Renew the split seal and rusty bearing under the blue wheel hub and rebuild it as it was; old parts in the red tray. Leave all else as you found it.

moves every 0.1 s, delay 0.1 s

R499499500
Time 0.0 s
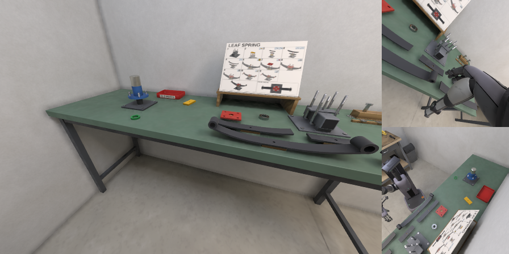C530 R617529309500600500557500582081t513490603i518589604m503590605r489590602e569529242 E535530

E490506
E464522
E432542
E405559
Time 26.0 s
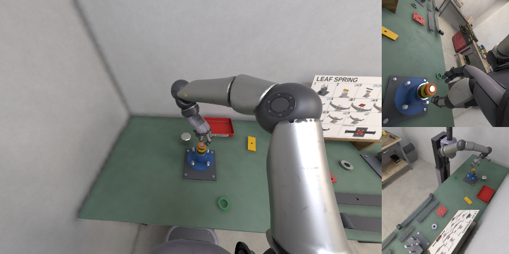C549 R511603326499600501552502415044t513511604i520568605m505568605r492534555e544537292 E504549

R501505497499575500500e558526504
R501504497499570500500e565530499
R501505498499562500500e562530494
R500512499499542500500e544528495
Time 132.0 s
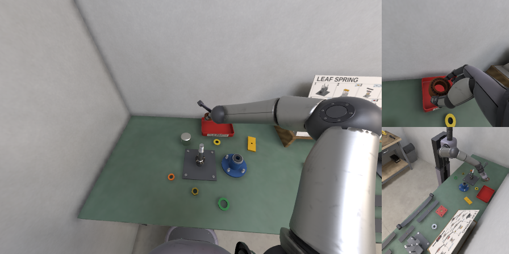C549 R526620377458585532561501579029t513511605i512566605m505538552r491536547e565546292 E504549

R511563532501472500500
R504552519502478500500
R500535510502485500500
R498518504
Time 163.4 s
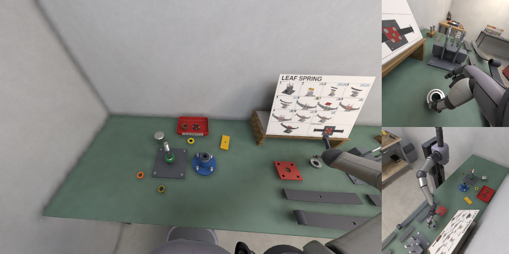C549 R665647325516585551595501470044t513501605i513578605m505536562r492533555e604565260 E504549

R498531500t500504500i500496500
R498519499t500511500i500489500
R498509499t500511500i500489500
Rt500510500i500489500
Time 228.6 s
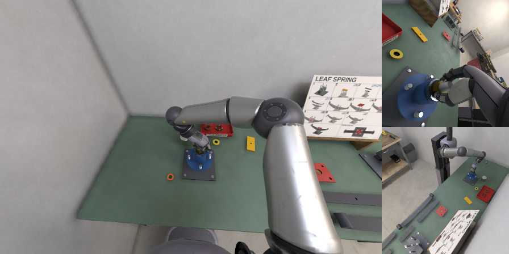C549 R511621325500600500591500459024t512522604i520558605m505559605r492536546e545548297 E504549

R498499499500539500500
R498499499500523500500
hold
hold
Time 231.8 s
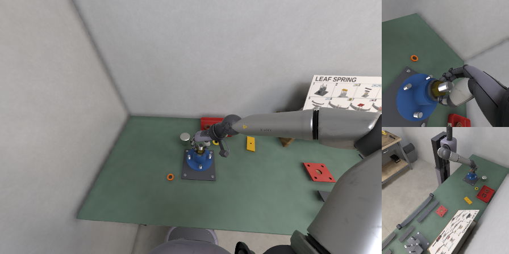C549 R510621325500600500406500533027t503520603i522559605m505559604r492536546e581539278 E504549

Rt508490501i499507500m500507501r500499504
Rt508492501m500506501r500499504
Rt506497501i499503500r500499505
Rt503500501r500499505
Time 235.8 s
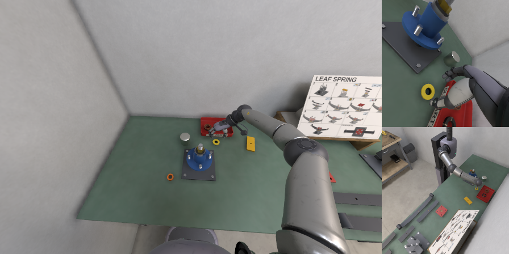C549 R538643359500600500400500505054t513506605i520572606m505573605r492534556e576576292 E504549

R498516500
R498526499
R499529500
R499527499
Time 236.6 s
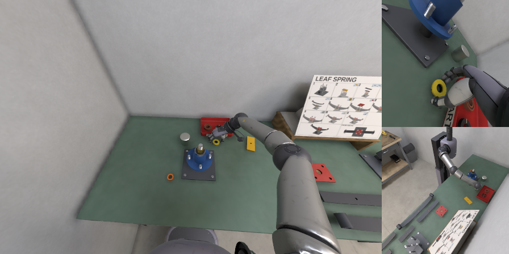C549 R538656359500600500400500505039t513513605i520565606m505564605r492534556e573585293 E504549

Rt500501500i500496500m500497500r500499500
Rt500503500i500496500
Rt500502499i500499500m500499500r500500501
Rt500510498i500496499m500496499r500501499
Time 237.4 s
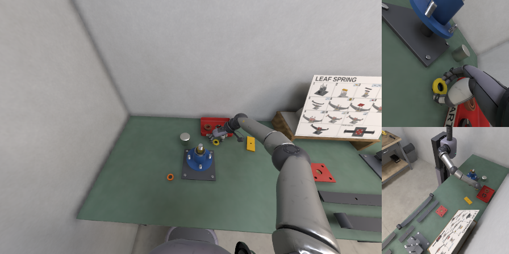C549 R537656359500600500400500505033t513517604i520563605m505562605r492533553e573585293 E504549

Rr500500498
Rr500500498
hold
Rt501510498i499494499m500495499r500500498
Rt501509498i499495499m500496499r500500498
hold
Rt501508498r500501498
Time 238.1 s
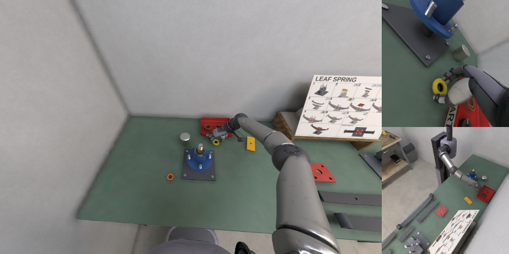C549 R537656359500600500400500505033t513516604i520562605m506562605r492534549e573585293 E504549

R499494499t501510498
R499486499t501513498i499493499m500494499
R499470500t501516497i499492498m500493498r500501499
R499450500t501517496i499491498
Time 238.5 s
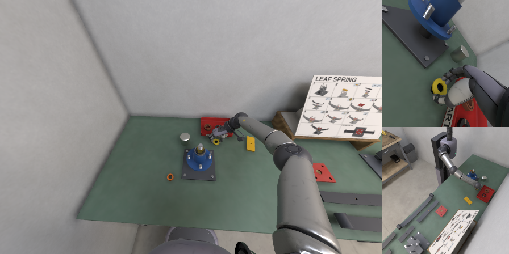C549 R537654359500600500400500505033t513516604i520562605m506561605r492535548e573584293 E504549

R498432498t501516497i499492498r500501499
R497419496t501514497
R491416488t501513498i499493499m500494499
R482419477t501512498m500495499
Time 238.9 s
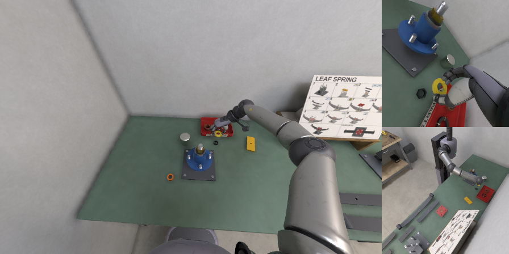C549 R537629358500600500400500505032t513517604i520562605m506561605r492536547e579570290 E504549

R469432462i499494499
R458449449t501511498
R450467439t501510498i499495499m500496499
R445480433t501509499
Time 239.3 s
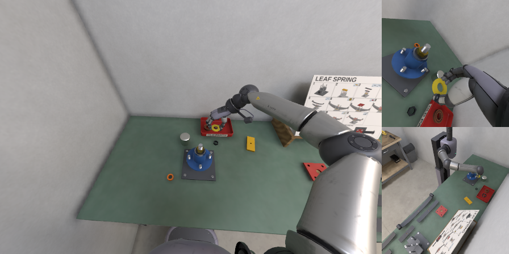C549 R525609344500600501400500505033t513516604i520562605m506561605r492536547e586557283 E504549

R450492439
R462504453499499500500i500495499
R476510470
hold
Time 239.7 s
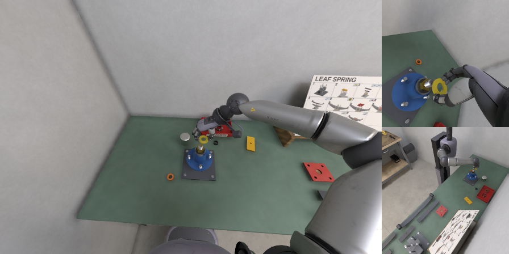C549 R512609327501600500400501504033t513516605i520562605m506561605r492536547e588553279 E504549

Rt500508498m500497499
Ri499496499r500500501
Rt500507499
Rt501510499i499495500m500496499
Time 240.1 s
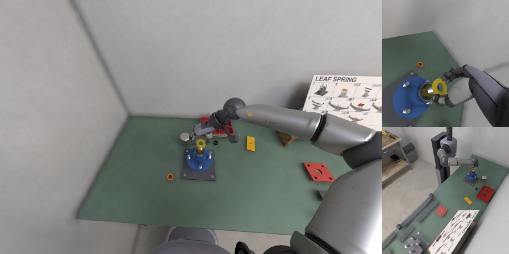C549 R511610326500600500400500504033t513516604i520562605m506561605r492536547e588553279 E504549

Rt501515497i499493499m499494498
Rt502518496i499491499m499493498
Rt501516497
Rt501513498i499493499m500494499
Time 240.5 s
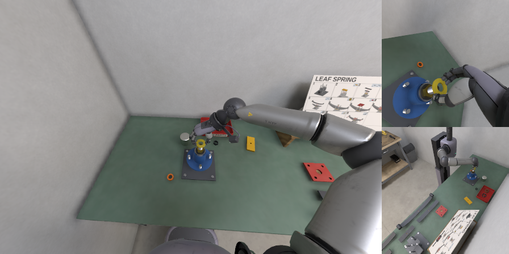C549 R511610326500600500400500504032t513517604i520562606m505561605r492536547e588553279 E504549

Rt501510498i499494499m501495499r500501499
Rt501508499i500495499m501496499
Rt500506499i500496499m500497499r499500500
Rt500505499i500497499m500498499r500499502
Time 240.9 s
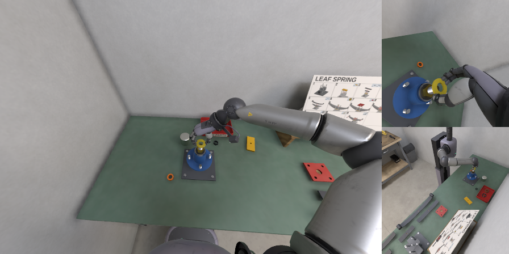C549 R511610326500600500400500504033t513516605i520562605m505561605r492537547e588553279 E504549

Rt500505499r500499503
R499500500m500498500r500499503
Rt501509498i499495499m500496499
Rt501514498i499493499m500494499r500499500
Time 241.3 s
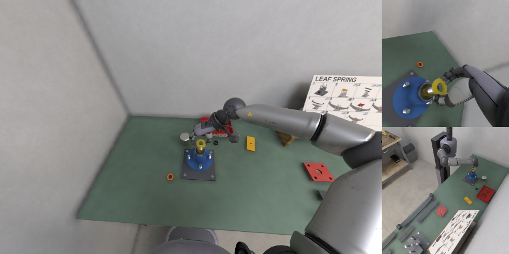C549 R511610326500600500400500504033t513516604i520562605m505561605r491535550e588553279 E504549

R498500499t501517497i499491499m500493498r500500498
Rm500493498
Rt501514497i499492499
R499500499t501509499i499494499m500496499r500501499
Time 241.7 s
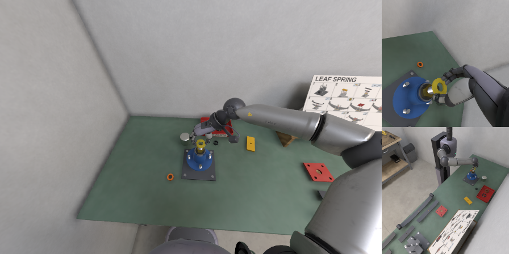C549 R510610326500600500400500504032t513517605i520562606m505561605r491535548e588553279 E504549

R499503499502500501500t501507499i499496499m500497499
R500506499503500502500t501505499m500498499
R499506499t500505499i499497499r500499502
R499503499t500504500m500499500
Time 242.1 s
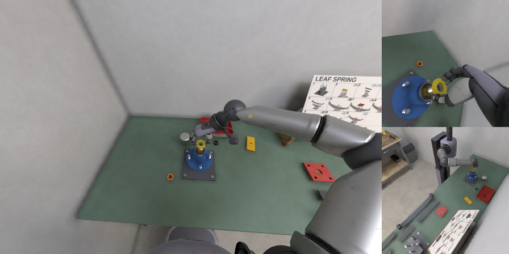C549 R511612326499600502400499504033t513516605i520562605m505561605r491536548e589554279 E504549

Rt500507499i499496500m500498500r500499503
Rt501511498i499494499m500496499r500500501
Rt501513497i499493499m500494498r500501499
Rt501511498i500494499m500495499
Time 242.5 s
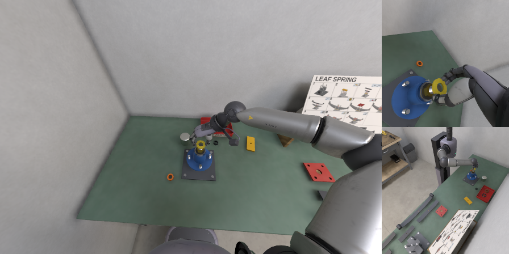C549 R511612326498600502400498504032t513516605i519562605m505561605r491535550e589554279 E504549

Rt500509498i500495499m500496499r500501498
Rt500508499m500497499
Rm500497499
Rt501507499
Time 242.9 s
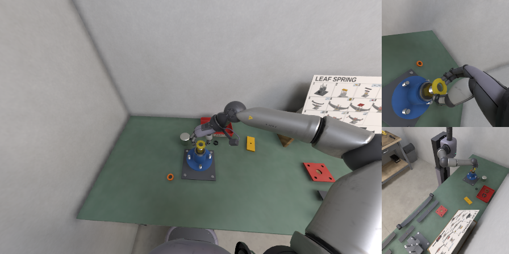C549 R511612326498600502400498504033t513516605i520562605m505561605r491536548e589554279 E504549

R499500500499500500500t501509498
R499500500498500499500
R499504500497500499500
R498508500t501511498i499494499m500496499
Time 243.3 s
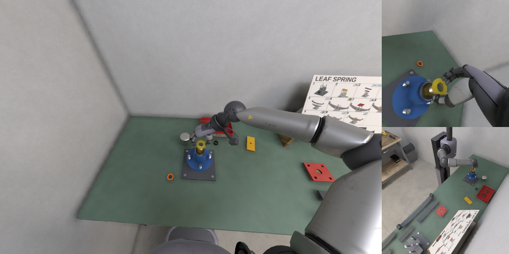C549 R511612326499600500400499504033t513516604i520562605m505561605r491536548e589554279 E504549

R499515500t501513498i499492499m500494499r500500499
R499519500t501514498
R499519499t501507499i499496499m500497499
R499512499t500499500i500500499m500501500r500500501
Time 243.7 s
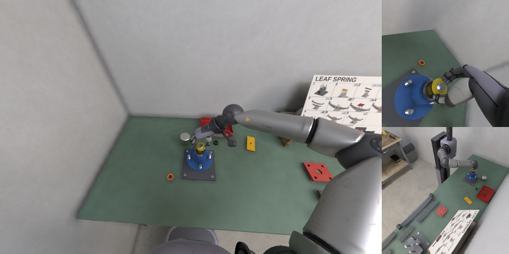C549 R511618326499600499400499504032t513516604i520562606m505561605r491536547e588556281 E504549

Rt500498500i500502500m500502500r500500501
Rt500497500i500503500m500503500
Rt500497500i500504501m500504500
Rt500493500i500508500m500509500r500499502
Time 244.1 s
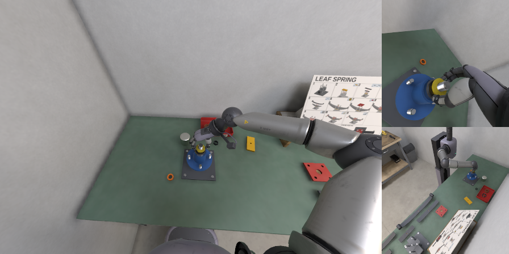C549 R511619326499600499400499504038t513513604i520565605m505564605r491536548e588557281 E504549

Rt500493500i500508500m500509500r500499504
Rr500499504
Rt500497500r500499504
Rr500499504
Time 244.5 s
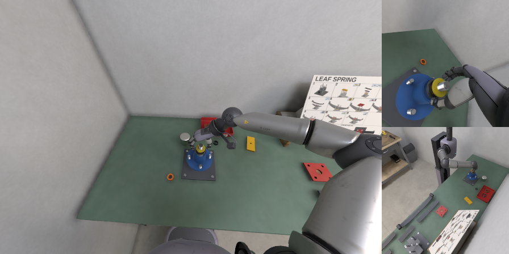C549 R511619326499600499400499504053t513507605i520572605m505572605r491535552e588557281 E504549

hold
hold
R499492500
R499484500500501499500
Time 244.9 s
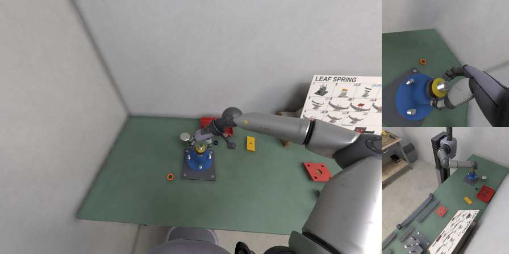C549 R511619326499600499400499504054t513506605i520573605m505573605r491534555e588556281 E504549

R499475500500502500500
R499469499500502500500
R499466498500503500500
R500467501t500504500i500496500m500496500
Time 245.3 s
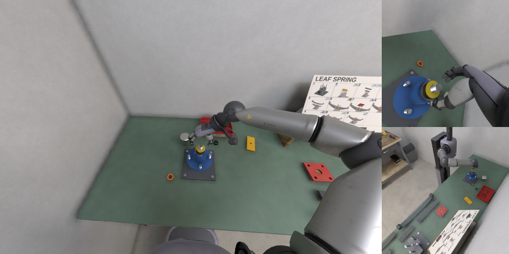C549 R511610326499600499400499506054t513506605i520573605m505573605r491534555e589553279 E504549

R509479512500503499500t500505500i500495500m500495500
R520495527500504500500t500505500m500495500
R532512540500505500500t500505500i500495500m500495500
R539525548500506500500t500502500i500499500m500499500
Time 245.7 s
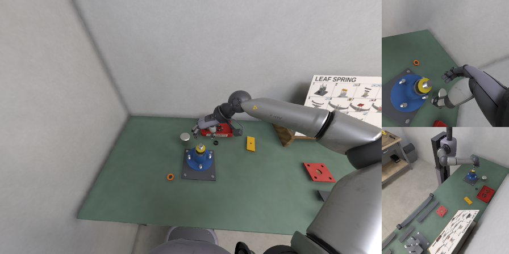C549 R516606333499600499401499511044t513511605i520567605m505567605r491534555e589553279 E504549

R541533551500506499500t500508499i500496499m500496499r500500499
R541539550500506499500t500502500i500498500m500499500r501500500
R537547546501506499500t500508499i500495499m500495499r500500499
R532555539501507499500t500498500i500501500m500500501r500500501
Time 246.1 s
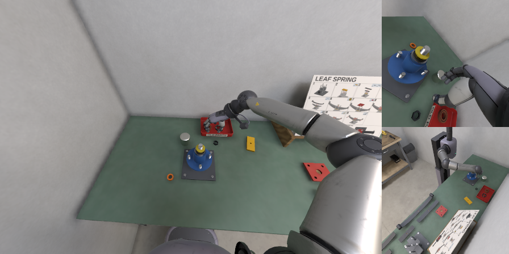C549 R528616348499600499401500517036t513516604i520564605m505565605r492534555e587558283 E504549

R524562530501507499500i500501500m500501500
R517565520501506499500
R509556511501505500500m500501500
R504542505
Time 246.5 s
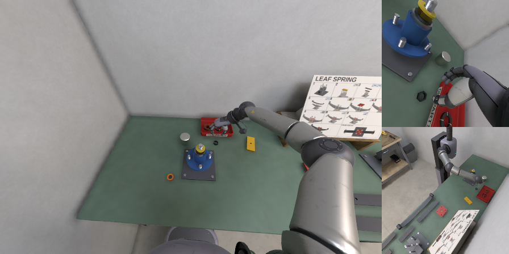C549 R537639358500600499403500524038t513514604i520565605m505565605r492534556e582573289 E504549

R500524501501502500500
hold
hold
hold
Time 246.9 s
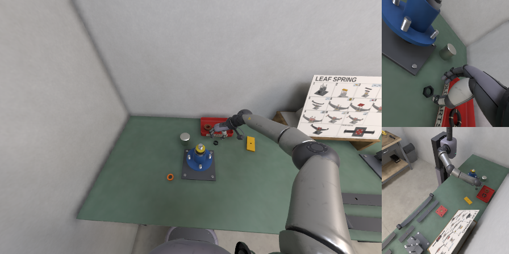C549 R537646359500600500403500526038t513514604i520565605m505565605r492534556e581576290 E504549

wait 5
R500498499
hold
hold
hold
R499507499
R499515499
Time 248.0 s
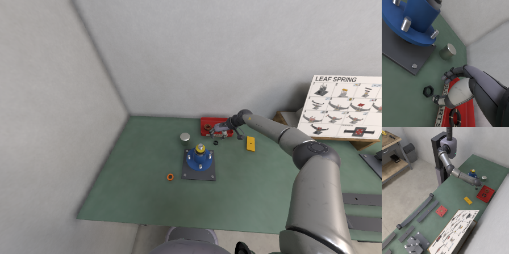C549 R538645359500600500403500526038t513514604i520565605m505565605r492534556e581576289 E504549

R499523499500499499500
R499526499
R499525499
R499521499t500504500i500496500m500496500
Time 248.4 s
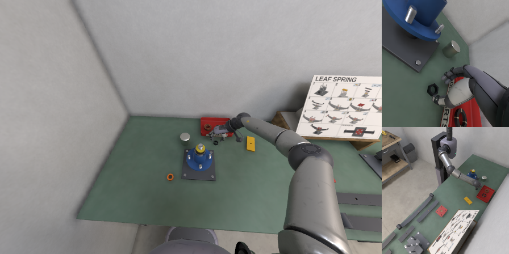C549 R538653359500600500403500525038t513514604i520565605m505565605r492534556e579581291 E504549

R499513499t500511500i500489500m500488500
Rt500506500i500493500m500493500
Rt500505499i500498499m500498499r500500499
R499500499t501510498i499497499m500497498r500500497
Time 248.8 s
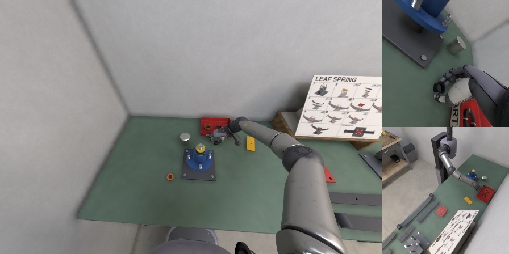C549 R538657359500600500403500525025t513520604i520558605m505557606r492534556e578583291 E504549

Rt501517495i499494498m500494497
Rt501515496i499493499m500493498
Ri499492499m500492498r500500498
Rr500500498
Ri499492498r500500498
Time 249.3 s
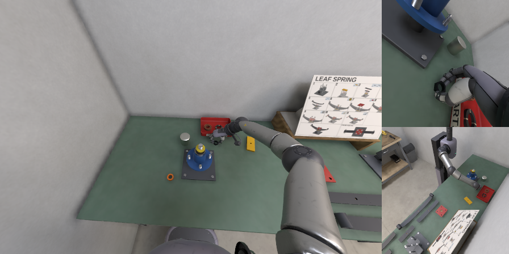C549 R538658359500600500403500525022t513523604i520558605m506558605r492534552e578583291 E504549

Rr500500498
hold
Rt501514496r500500498
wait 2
R499492499r500501498
R499481499500499500500
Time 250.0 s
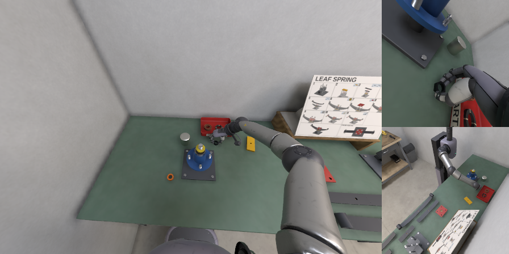C549 R538658359500600500403500525022t513523604i520557605m506557605r492534549e578583291 E504549

R499459499500494500500
R498440499500487500500
R498423499500481500500r500501499
R498415498500478500500
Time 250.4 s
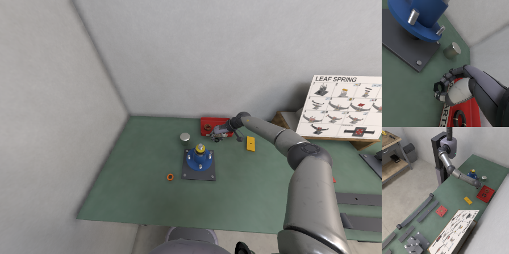C549 R537644359500600500401500517022t513523604i520557605m506557605r492535547e579575290 E504549

R494411494500475500500
R487414485500473500500
R474427469500471500500
R462444453499470500500
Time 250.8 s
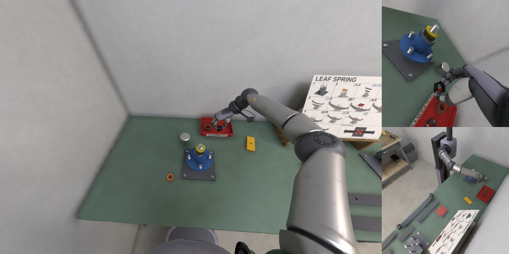C549 R535615356500600501401500488022t513523604i520557605m506557605r492536546e577563291 E504549

R452467440499471499500
R447484435499471500500e506490493
R451497440499465500500
R460501451499456500500
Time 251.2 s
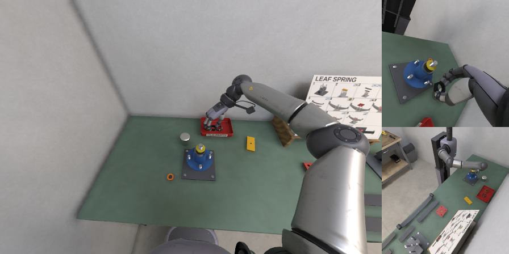C549 R522604340501600500409501459022t513523604i520557605m506557605r492536546e579558289 E504549

R473503468500443500500
R484503482500433500500
R491503491499427500500
R494502495499425500500e449498519
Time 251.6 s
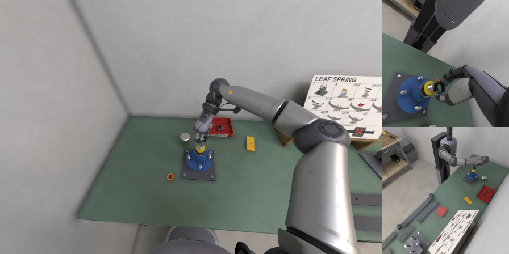C549 R512605327501600501457501410022t513523604i520557605m506557605r492536546e566558296 E504549

R496502496499424500500e450480510
R497501496499424500500e452462500
R497500496499424499500e454448489
R498500496499424499500e459445482
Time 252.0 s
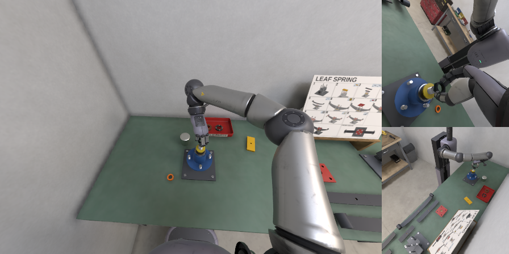C549 R511606326500600501542501409022t513523604i520557605m506557605r492536546e550549297 E504549

R499501497499424499500e470450477
R501501498499424500500
R501501498499424500500
R500501499499423500500
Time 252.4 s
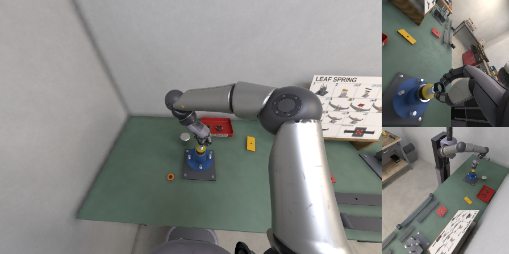C549 R511607325500600500597500474022t513523604i520557605m506557605r492536546e545535290 E504549

R499501499500423500500
R498501498500424500500
R498501498500424500500
R499501498500424500500
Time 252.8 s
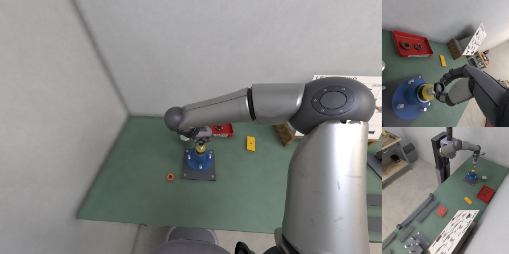C549 R511607325500600500587500549022t513523604i520557605m506557605r492536546e552530286 E504549

R499501499500424500500
R499502498500424500500
R499502498500424500500
R499501499500427500500e548518475
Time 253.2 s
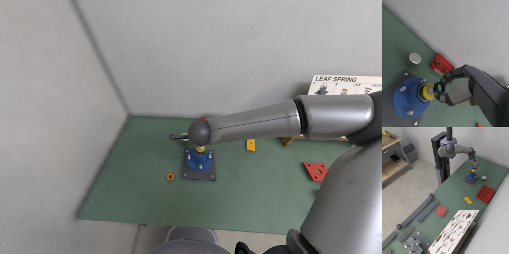C549 R511608325500600499517501598022t513523604i520557605m506557605r492536546e572532279 E504549

R499500500501439500500e531510480
R499499501502453501500
R498499501502472501500
hold
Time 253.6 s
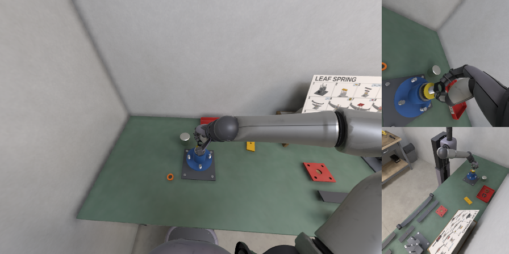C549 R510609325500600500442500582022t513523604i520557605m506557605r492536546e586537272 E504549

hold
hold
hold
hold
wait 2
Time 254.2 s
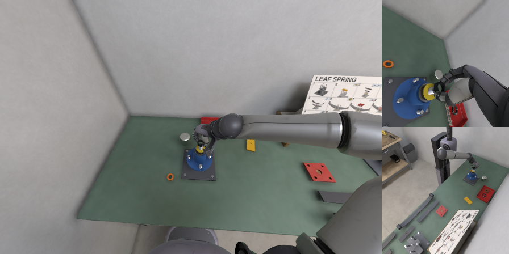C549 R510609325500600501437499578022t513523604i520557605m506557605r492536546e586538272 E504549

hold
R499500499499499499500
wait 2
R498500500500500500500
hold
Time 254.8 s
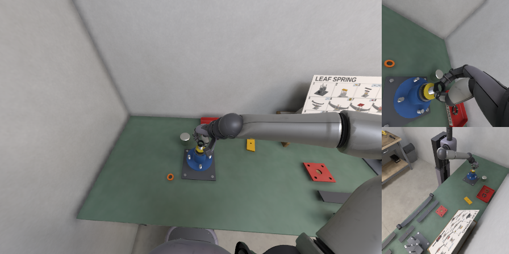C549 R511609325501600500436501577022t513523604i520557605m506557605r492536546e586538272 E504549

hold
hold
R500501500500500501500t502522493i500490497m499489496r500500501
R500504500501500503500t503524491i499488496m499488495
R500508500t503526490i499487496m499487495
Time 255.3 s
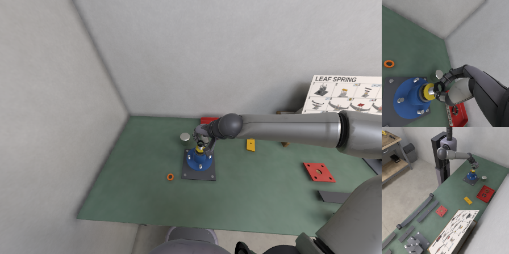C549 R511609325499600500436499577022t513523604i520557605m505557605r492536547e586539272 E504549

R500512500500500502500
R499516500
R499517500500502500500
R499513499500510500500
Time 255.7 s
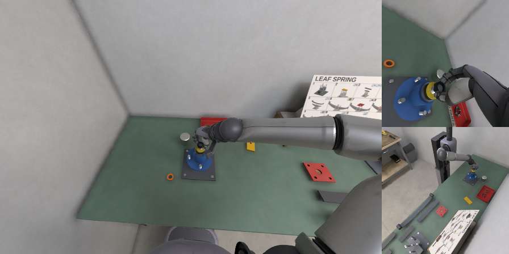C549 R511614325497600500437498577021t513523604i521557605m505557605r492536547e586541274 E504549

R499507499500522499500e494502508
R498502499500540499500e487501514
R498500499500557499500
R498500500501568500500
